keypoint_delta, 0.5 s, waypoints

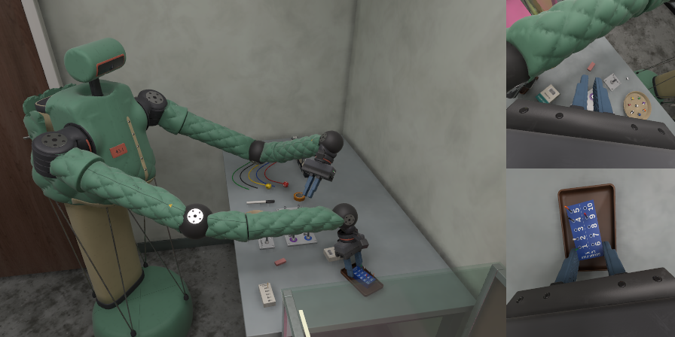R 336 966 915, 21 93 -29, -80 -1 -60, 40. L 180 745 1076, -45 71 -55, -78 0 63, 10. Camera 988, -1 51 86, 100 3 0

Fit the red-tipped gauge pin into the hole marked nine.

R500497500507501506491501494 L500500500500500500500500500
